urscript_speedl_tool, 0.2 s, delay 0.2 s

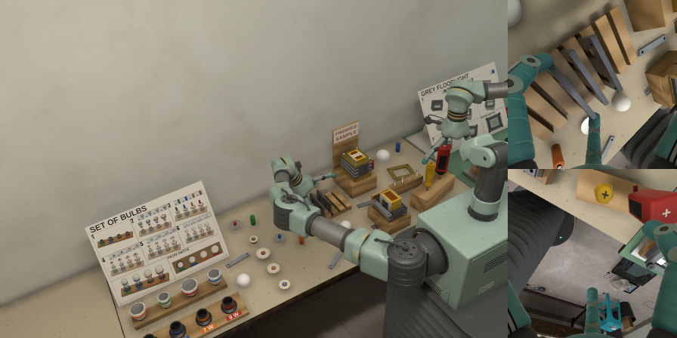R 552 1070 1294, 0 100 0, 90 0 44, 142, tips 0 -112 126, 62 35 146, -61 35 146. L 87 1259 1331, 45 86 22, 77 -50 39, 138, tips 0 112 126, 54 -27 148, -53 -26 148. Base. Camera 1344, -7 63 77, 99 12 0

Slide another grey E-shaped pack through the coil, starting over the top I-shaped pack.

speedl(in_tool([0.000, 0.000, 0.000, 0.00, 0.00, 0.00]), a=5) # right
rq_move(0) # right
set_thumb([0.000, 0.000, 0.000]) # right
set_index([0.000, 0.000, 0.000]) # right
set_middle([0.000, 0.000, 0.000]) # right
speedl(in_tool([-0.083, 0.172, -0.130, 0.00, 0.00, 0.00]), a=5) # left
rq_move(35) # left
set_thumb([0.000, 0.000, 0.000]) # left
set_index([0.000, 0.000, 0.000]) # left
set_middle([0.000, 0.000, 0.000]) # left
set_base([0.000, 0.000, 0.00])
